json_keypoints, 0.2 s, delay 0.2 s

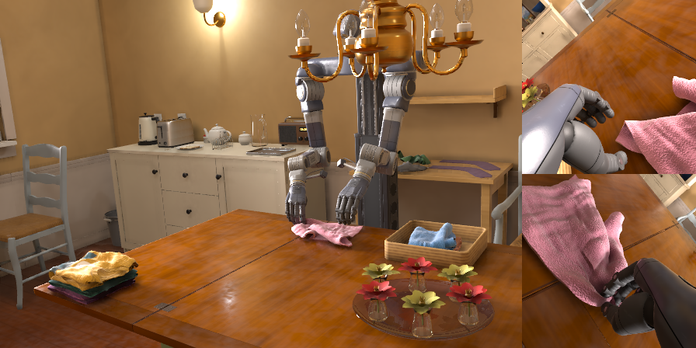R 472 -23 776, 6 3 -100, 88 47 6, 0, tips 15 48 120, 23 59 126, 3 58 124, -13 53 122, -28 55 110. L 585 242 851, 8 -5 -100, -100 4 -8, 50, tips 15 -14 124, 21 -79 126, 4 -79 125, -12 -79 122, -27 -82 110. Base. Camera 2075 1108 1362, -76 -62 -19, -62 78 -7
{"right": {"points": [465.6, -27.1, 895.6, 463.5, -28.2, 775.2, 481.1, -18.7, 776.5], "thumb": [15.3, 47.7, 120.4], "index": [23.4, 59.2, 125.6], "middle": [3.4, 57.6, 124.0], "ring": [-12.6, 52.8, 121.6], "little": [-27.5, 54.5, 109.6]}, "left": {"points": [575.0, 248.1, 970.9, 550.0, 243.8, 848.6, 619.4, 241.0, 854.4], "thumb": [14.7, -14.4, 124.1], "index": [21.1, -79.0, 125.5], "middle": [4.0, -79.2, 125.1], "ring": [-12.3, -79.4, 121.8], "little": [-27.4, -82.1, 109.6]}, "base": [0.0, 0.0, 0.000]}

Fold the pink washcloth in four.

{"right": {"points": [465.7, -26.6, 892.3, 462.9, -28.2, 772.0, 480.4, -18.6, 773.1], "thumb": [21.2, 79.7, 99.2], "index": [19.3, 32.7, 113.4], "middle": [4.6, 46.0, 119.3], "ring": [-12.6, 53.1, 121.5], "little": [-27.4, 55.0, 109.6]}, "left": {"points": [525.8, 227.0, 985.7, 499.7, 225.8, 863.5, 569.6, 225.6, 868.6], "thumb": [14.9, -14.1, 124.1], "index": [21.0, -79.1, 125.5], "middle": [4.0, -79.4, 125.0], "ring": [-12.3, -79.5, 121.8], "little": [-27.3, -82.3, 109.5]}}
